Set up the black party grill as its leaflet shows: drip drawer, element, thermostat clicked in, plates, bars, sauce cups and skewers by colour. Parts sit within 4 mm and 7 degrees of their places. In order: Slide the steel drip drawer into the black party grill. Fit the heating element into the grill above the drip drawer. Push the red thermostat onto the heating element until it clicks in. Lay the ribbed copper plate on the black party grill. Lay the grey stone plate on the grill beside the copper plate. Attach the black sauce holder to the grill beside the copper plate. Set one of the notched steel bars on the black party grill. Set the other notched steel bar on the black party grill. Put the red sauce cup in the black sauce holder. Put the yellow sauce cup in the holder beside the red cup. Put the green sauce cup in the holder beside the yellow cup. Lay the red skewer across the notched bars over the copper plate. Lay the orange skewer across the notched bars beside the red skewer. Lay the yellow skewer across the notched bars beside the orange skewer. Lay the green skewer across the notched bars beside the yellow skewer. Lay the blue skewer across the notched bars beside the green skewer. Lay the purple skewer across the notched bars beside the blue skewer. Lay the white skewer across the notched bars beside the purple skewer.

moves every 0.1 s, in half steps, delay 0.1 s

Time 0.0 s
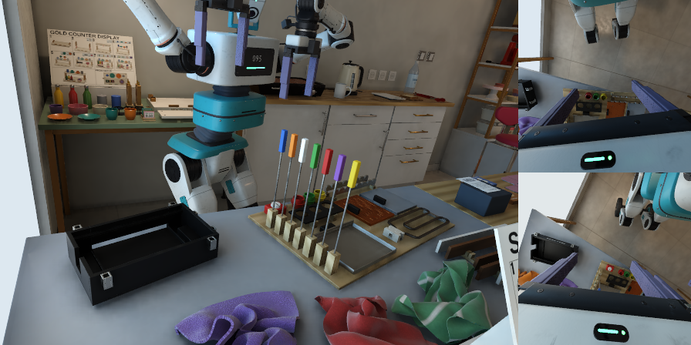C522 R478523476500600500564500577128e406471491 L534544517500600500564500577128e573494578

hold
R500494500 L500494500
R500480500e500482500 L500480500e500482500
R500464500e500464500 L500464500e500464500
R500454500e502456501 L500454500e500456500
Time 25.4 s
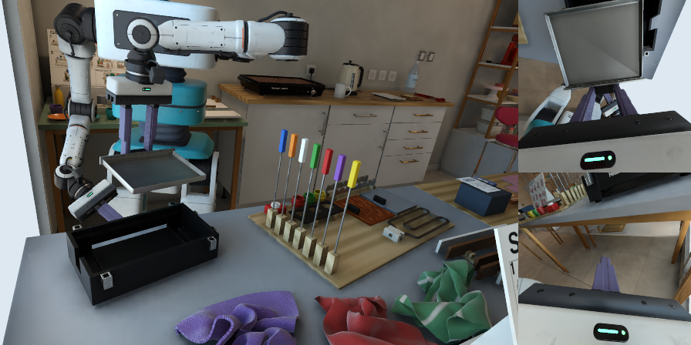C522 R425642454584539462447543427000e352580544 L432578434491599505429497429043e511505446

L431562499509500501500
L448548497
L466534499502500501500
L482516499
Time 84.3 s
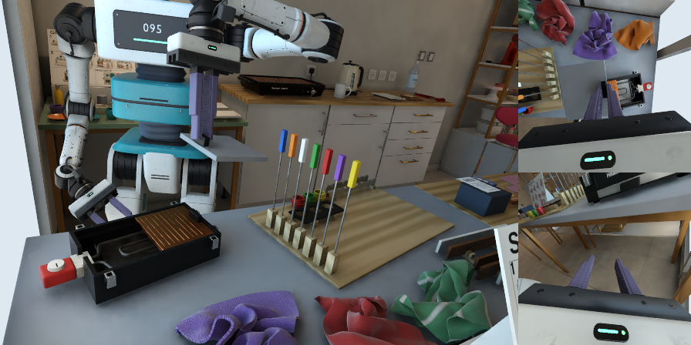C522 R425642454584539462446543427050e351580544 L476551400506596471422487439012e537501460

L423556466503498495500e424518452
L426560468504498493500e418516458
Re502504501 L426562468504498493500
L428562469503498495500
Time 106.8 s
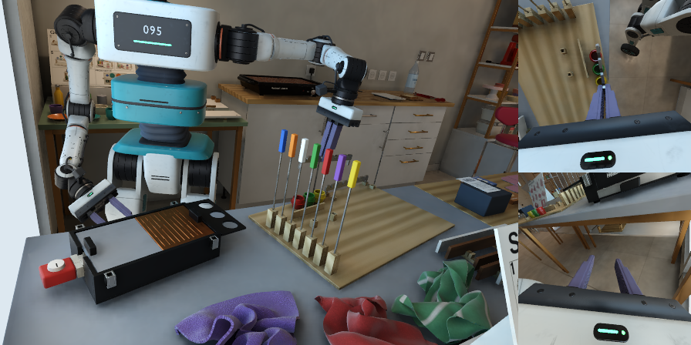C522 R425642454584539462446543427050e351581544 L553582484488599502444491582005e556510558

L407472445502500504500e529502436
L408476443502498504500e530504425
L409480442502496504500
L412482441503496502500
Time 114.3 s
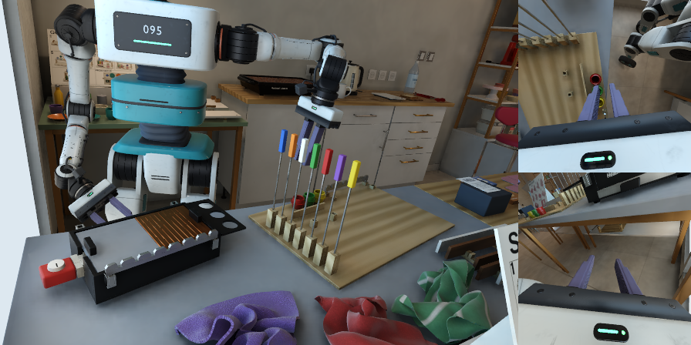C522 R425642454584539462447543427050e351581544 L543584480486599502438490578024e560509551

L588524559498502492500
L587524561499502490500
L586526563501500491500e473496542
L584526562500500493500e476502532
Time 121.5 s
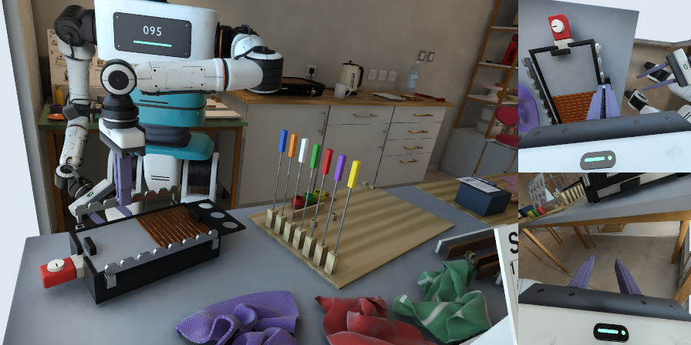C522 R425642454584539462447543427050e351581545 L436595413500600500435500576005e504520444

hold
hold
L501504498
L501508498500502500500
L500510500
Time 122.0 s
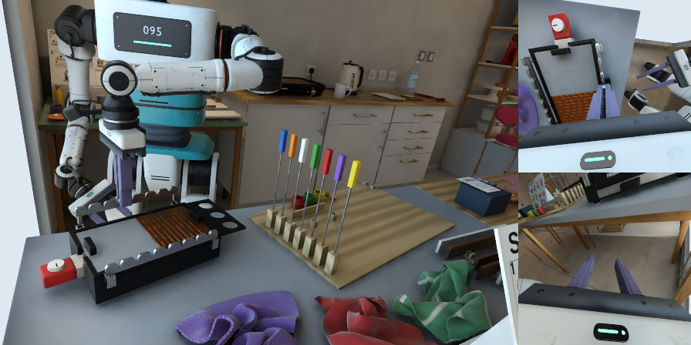C522 R425642454584539462447543427050e351581545 L436596413500600500435500576005e504521444

L500510500
L500510500
L500510500
L500510500
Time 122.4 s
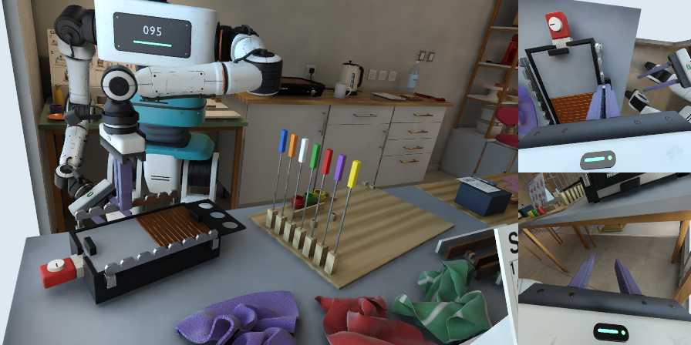C522 R425642454584539462447543427050e351581545 L436598413500600500435500576005e504522444

L500510500
L500510500
L500510500
L500508500
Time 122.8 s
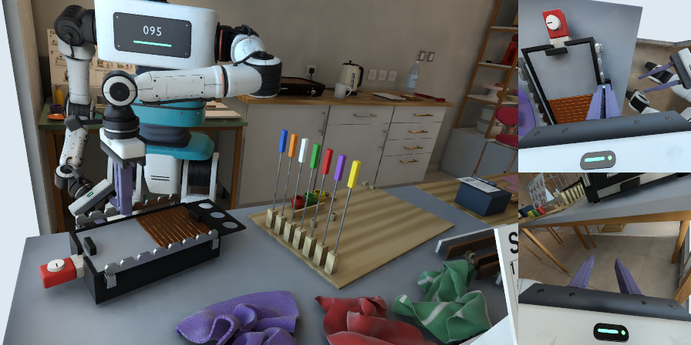C522 R425642454584539462447543427050e351581545 L436600413500600500435500576005e504523445

L500508500500500500514
L500506500
hold
hold
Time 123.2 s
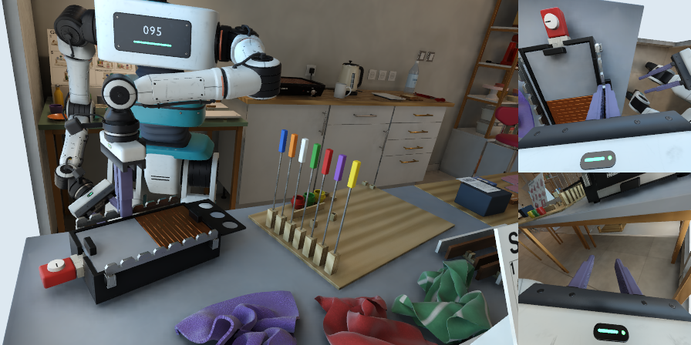C522 R425642454584539462447543427050e351581545 L436601413500600500435500576011e504524445

hold
hold
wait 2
L500478500
L503458502
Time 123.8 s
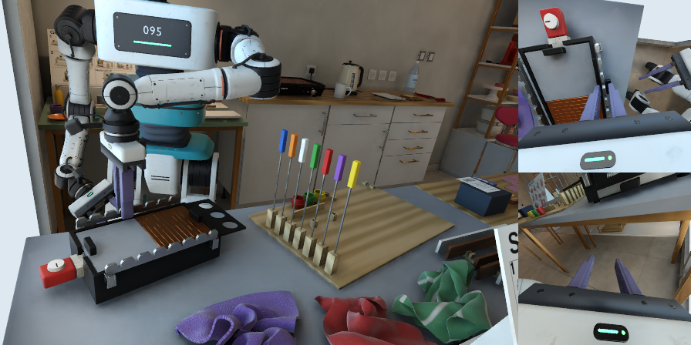C522 R425642454584539462447543427050e351581545 L436601413500600500435500576019e504524445

L520452514500502500500
L539456528501504498500
L561462543504506498500
L573468553504508498500
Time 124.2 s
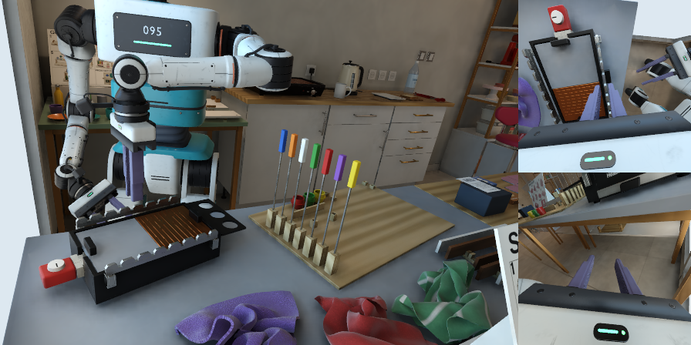C522 R425642454584539462447543427050e351581545 L445590419501600500437500578019e514518447

L582474558503508499500
L584476559505508499529
L585478560507508500500
L584480559505508499500
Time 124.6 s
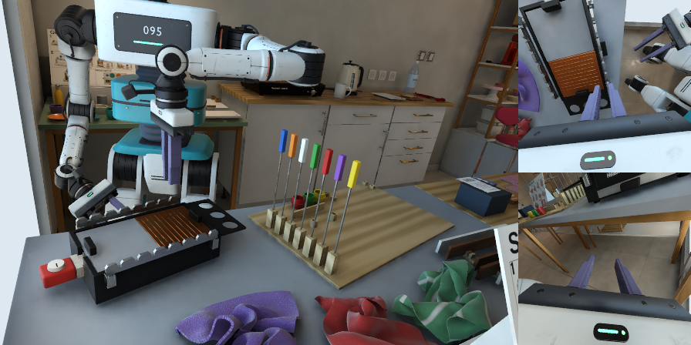C522 R425642454584539462447543427050e351581545 L463584432501600503442498582027e533515456

L584482562505506499500
L584482562507504500500
L584480559508504502500
L585478557508502502500e567484586
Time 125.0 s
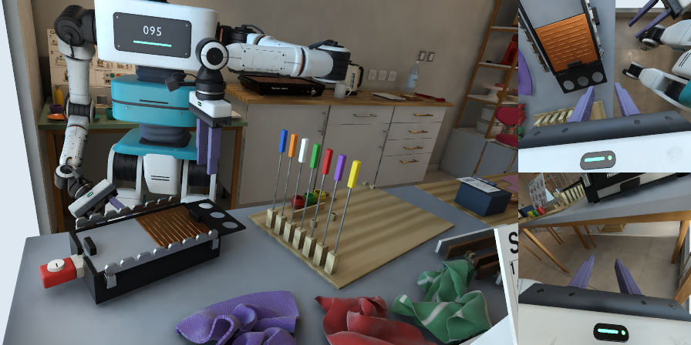C522 R425642454584539462447543427050e351581544 L481580445500600506446495584048e550513472

L585476557508500502500
L585476557510498503500
L584480554510494506500
L586486551508492507500
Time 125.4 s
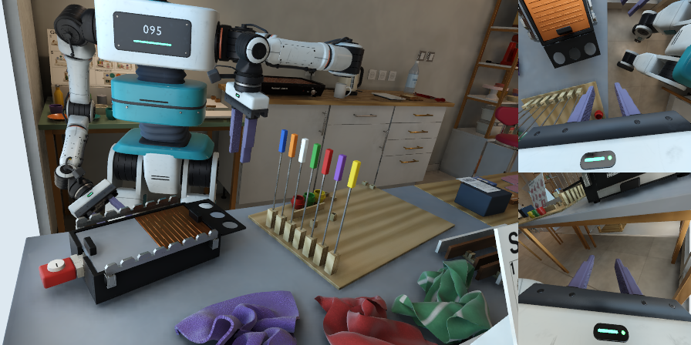C522 R425642454584539462447543427050e351581544 L500575458496599512444488582048e562511496

L589500546504492505500
L589516541501490503500
L587536533497492498500
L586550528493496496500
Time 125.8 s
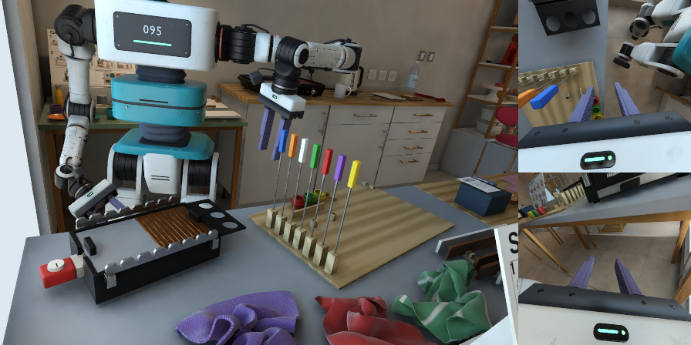C522 R425642454584539462447543427050e351581544 L520578467492599511440486578048e566511522

L582560523490500494500
L577566520489500491500e491496571
L567570516489500491500e491498555
L556570512489502491500e491496534
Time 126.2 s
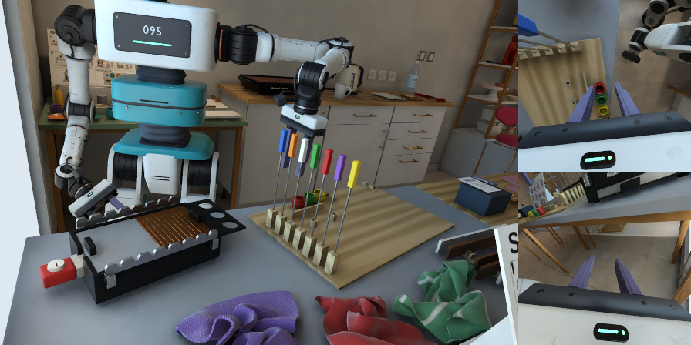C522 R425642454584539462447543427050e351581545 L537593472497600504439495579048e564510538

L535558507492502493500e496496514
L517542503
L506522501498500499500
hold
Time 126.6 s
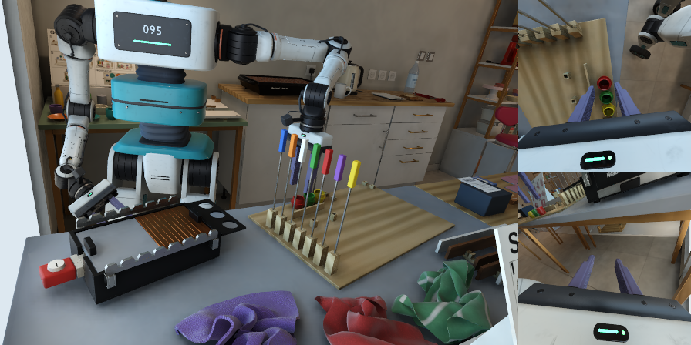C522 R425642454584539462446543427050e351581544 L542602473500600500440500580048e563509540

hold
hold
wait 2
L501514498500498500500
L501528498
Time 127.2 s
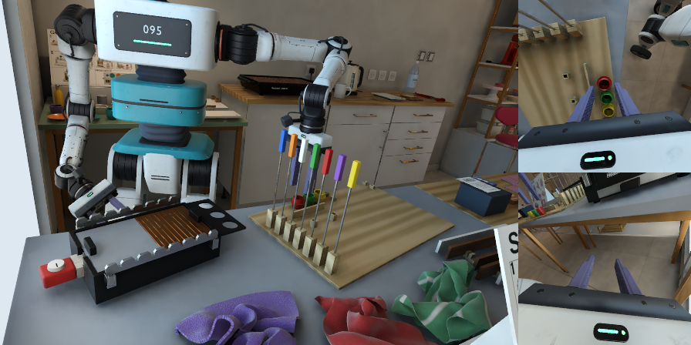C522 R425642454584539462447543427050e351581544 L542603473500600500439500580048e564509539

L500534500
L500532500
L500528500
L500524500
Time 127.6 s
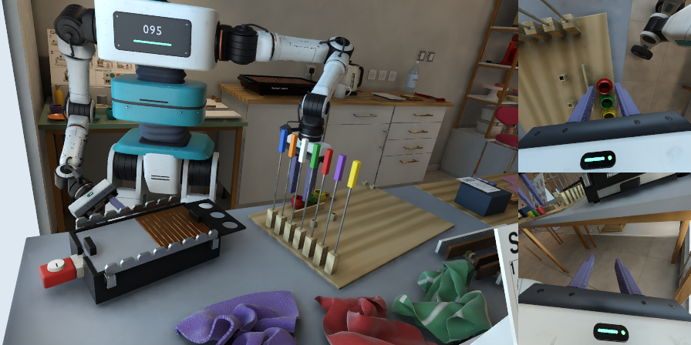C522 R425642454584539462446543427050e351581544 L542610472500600500439500579048e564510536

L500512500
hold
hold
L500500500498500499482
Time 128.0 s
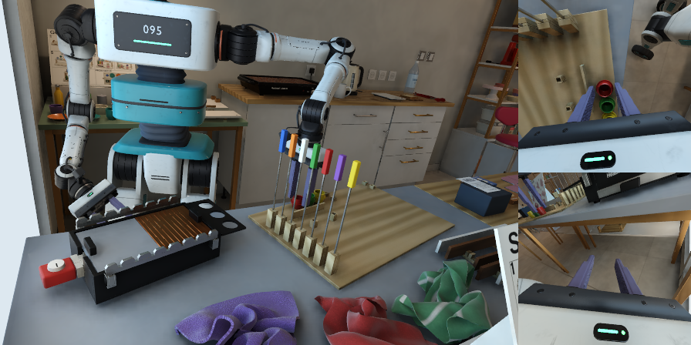C522 R425642454584539462447543427050e351581544 L542612472500600500439500579048e565510535

hold
hold
hold
hold
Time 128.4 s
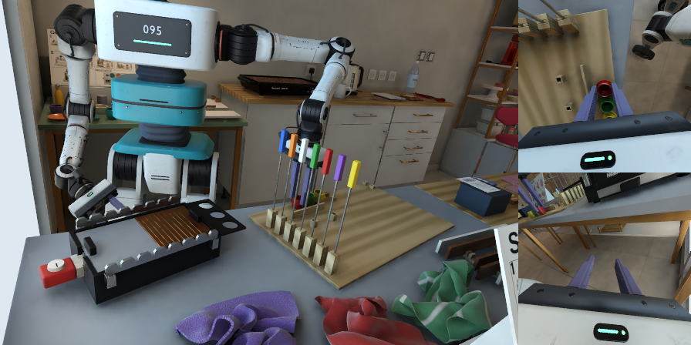C522 R425642454584539462447543427050e351581544 L542612472500600499439501579034e564510535

hold
L497478501502502501500
L494450499502504501500
L482428492501512505500
L466416487502522508500e498506508
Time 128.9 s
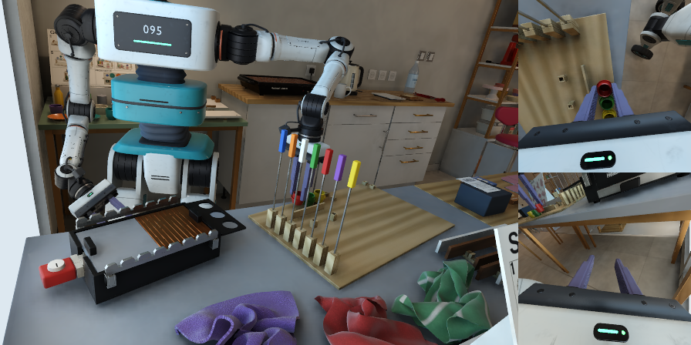C522 R425642454584539462447543427050e351581544 L541607472500600500440500580034e564509537

L452414483505530512500e501508491
L444416481505532512500e506510474
L436422478504534514500
L429428474504534514500
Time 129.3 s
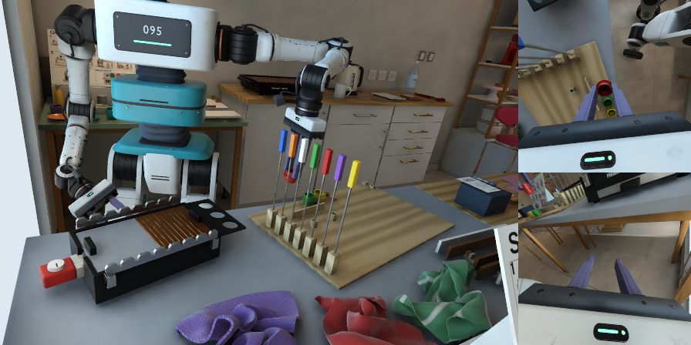C522 R425642454584539462447543427050e351581544 L530586468491600503461494592034e565511534

L420442467503534511500
L414458461500534507500
L411482454495534504500
L411504450493532500500
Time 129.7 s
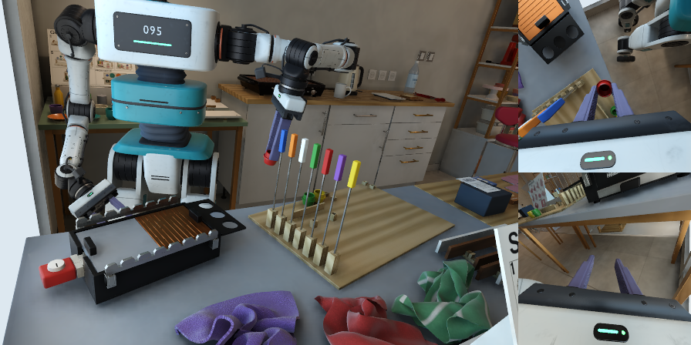C522 R425642454584539462446543427050e351581544 L512575461486599507487491599034e566511513

L414522445491532499500
L418532442488532497500e471506392
L421542444487532495500e463506397
L428548446487530495500
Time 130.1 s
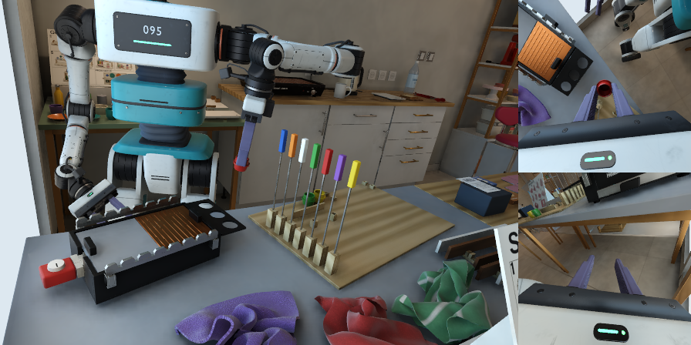C522 R425642454584539462446543427050e351581544 L493580449490599503512498599034e559513488

L436554448490526494500
L445558456490524494500
L463552471492516498500
L483540485496508500500
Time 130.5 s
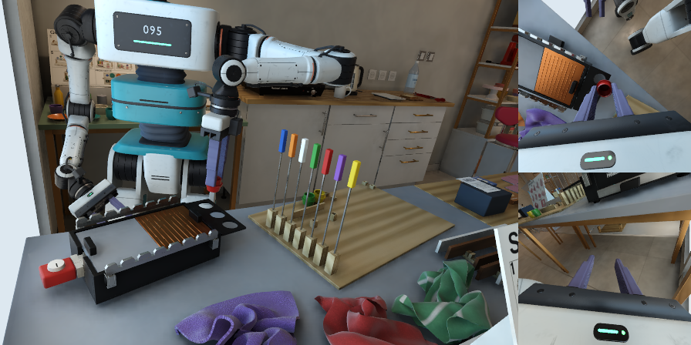C522 R425642454584539462446543427050e351581544 L480591439495600498530503595034e551517474

L496524495
L499508497498500499500
hold
hold
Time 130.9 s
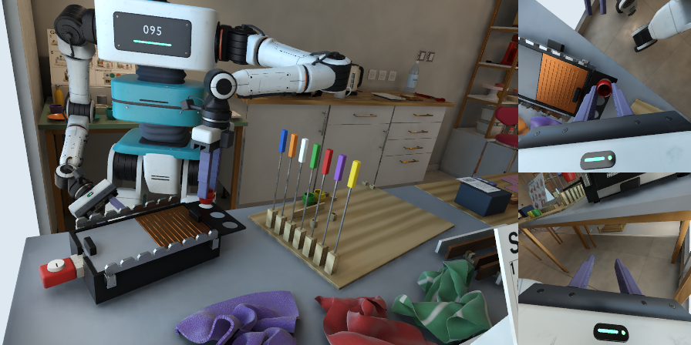C522 R425642454584539462446543427050e351581544 L478596437495600496533505594034e549519471

hold
L500504500
L500508500
L500510500
L500508500
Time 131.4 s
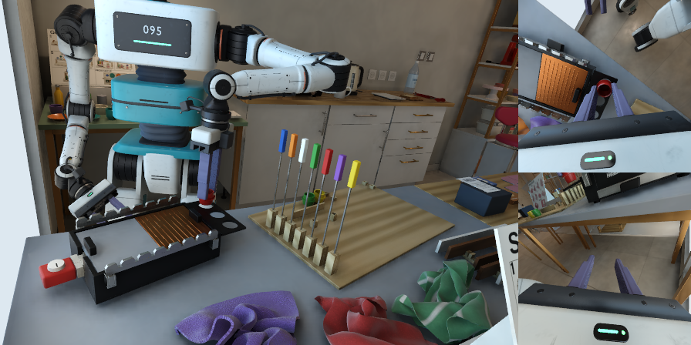C522 R425642454584539462447543427050e351581544 L478597437496600496533505594034e548520471

L500508500
L500510500
L500510500
L500510500
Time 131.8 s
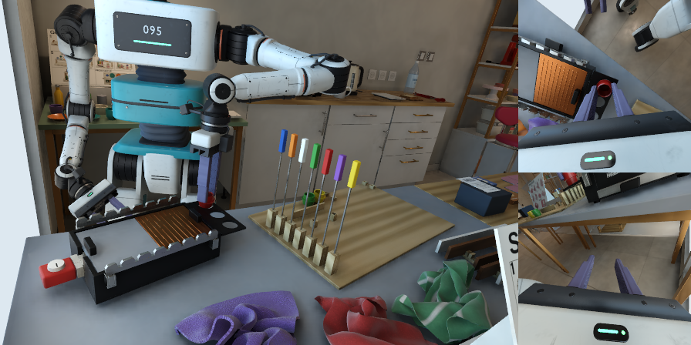C522 R425642454584539462447543427050e351581544 L478599437496600496533505594034e548521471

L500510500
L500508500
L500508500
L500508500499500502511
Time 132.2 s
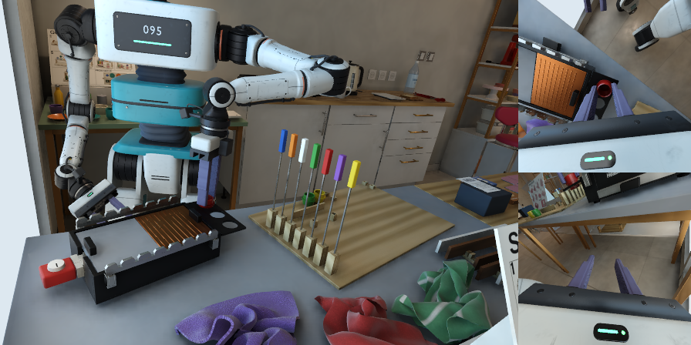C522 R425642454584539462447543427050e351581544 L478601437496600496533505594034e548522471

L500506500
hold
hold
hold
hold
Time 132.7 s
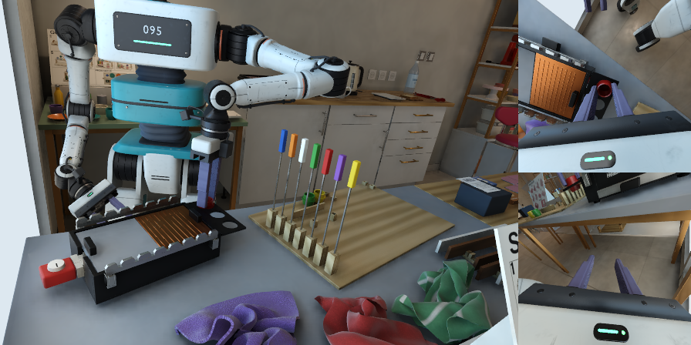C522 R425642454584539462447543427050e351581544 L478602437495600496533506594034e548522472

hold
hold
hold
hold
L500476500
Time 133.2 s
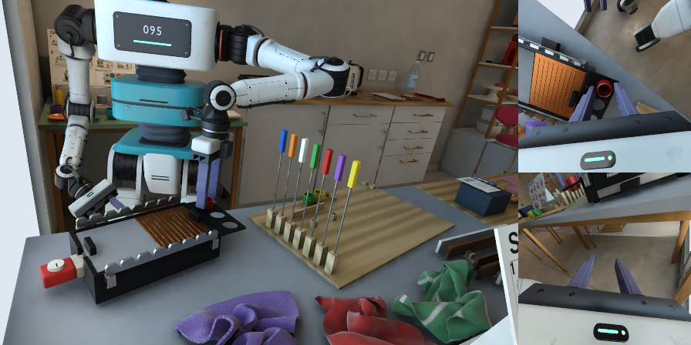C522 R425642454584539462447543427050e351581544 L478603437495600496533506594045e548522472

L502452504
L519436518504494500500
L538430534510486499500e531460534
L556432547512480500500
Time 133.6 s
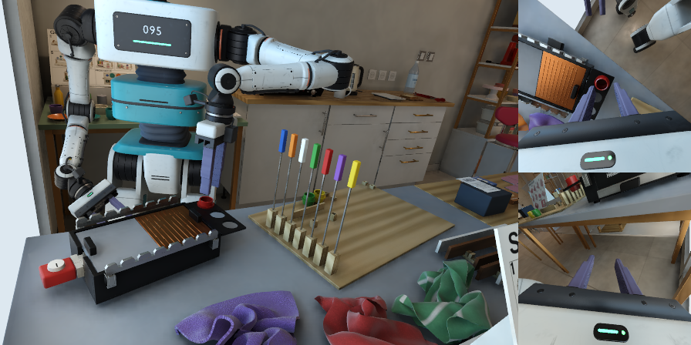C522 R425642454584539462447543427050e351581544 L482589441495600499528503596045e552516476

L567440556514474499503
L574448563516472500500
L581456564514472499500
L586468563513470498500
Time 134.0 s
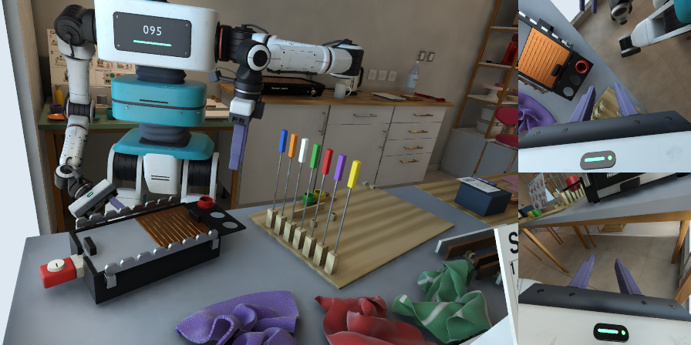C522 R425642454584539462447543427050e351581544 L496578452494600506511494599045e560512489

L590478560513470498500
L594492558511470497500
L597504553508468495500
L597518548504468493500
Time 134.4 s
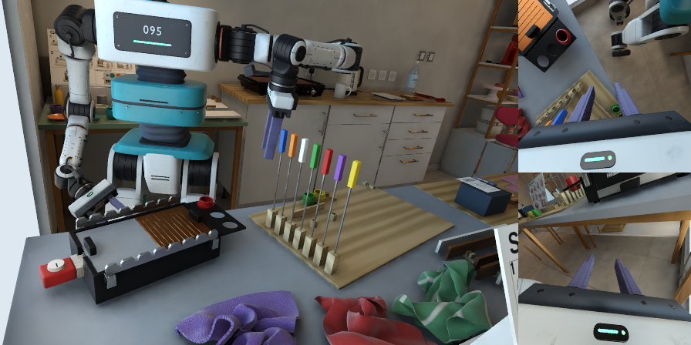C522 R425642454584539462447543427050e351581544 L519575467493599513484486598048e566511520

L595530544501470494500
L594540542497470494500e486500599
L592544541493470491500e480502593
L588548540492470490500e474496582
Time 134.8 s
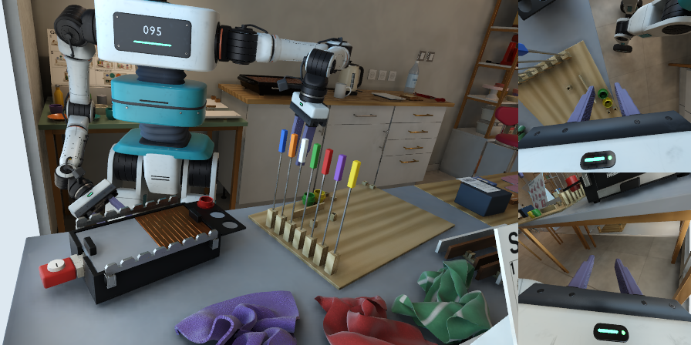C522 R425642454584539462447543427050e351581544 L540583476494599509461489591048e563511543

L585554541491470492500e471492576
L577560539491472492500e474496564
L566562534491476492500e477498547
L542556523494486494500e488498523
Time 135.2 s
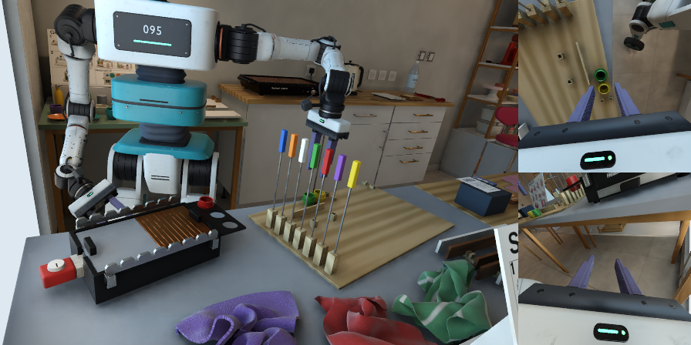C522 R425642454584539462447543427050e351581544 L555595484498600502444497583048e558510554

L521544512498494496500
L508522502
hold
L500500500
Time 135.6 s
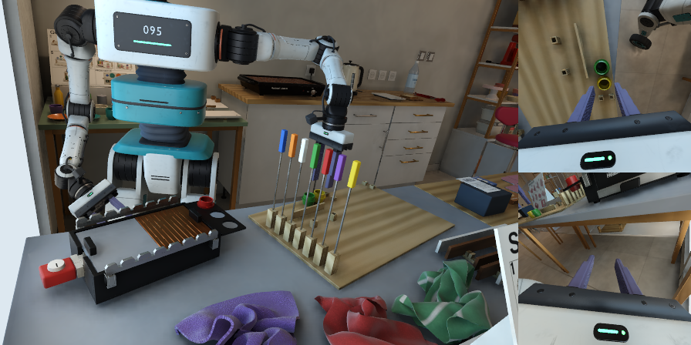C522 R425642454584539462447543427050e351581544 L560602486500600500440500580048e557510557

hold
L500502500
L498514499500498500500
L499526497
L501532498
L500532500498500499500
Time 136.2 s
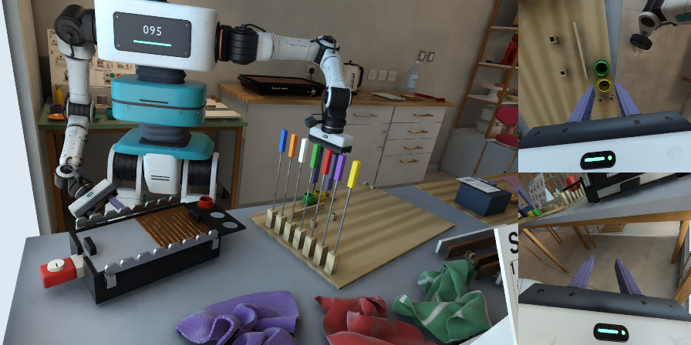C522 R425642454584539462447543427050e351581544 L560605486500600500439500579048e557510556

L500528500
L500522500
L500514500
hold
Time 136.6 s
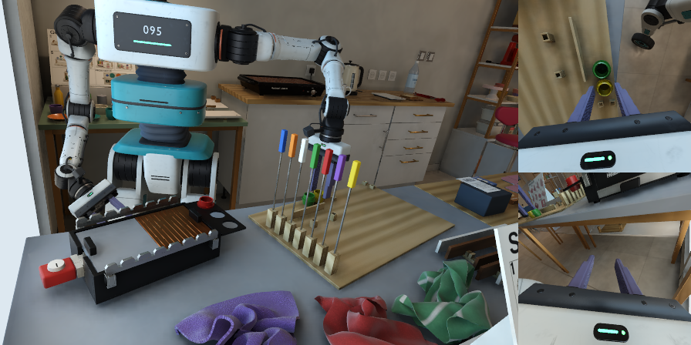C522 R425642454584539462447543427050e351581544 L560612486500600500439500579048e559510553

L499500502
L499500502500500500483
L500500500
Le500510504
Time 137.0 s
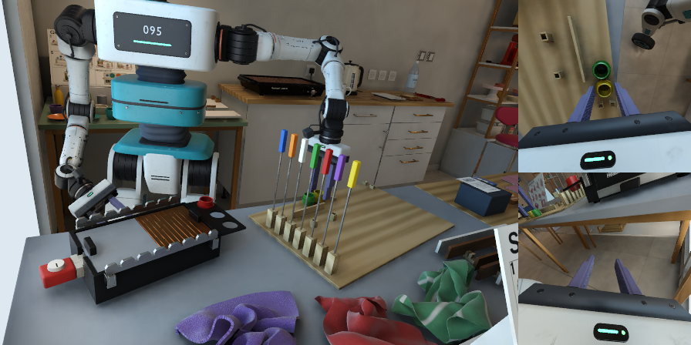C522 R425642454584539462447543427050e351581544 L559612486501600500439501579048e559510553

hold
hold
hold
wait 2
L495476497499502502500
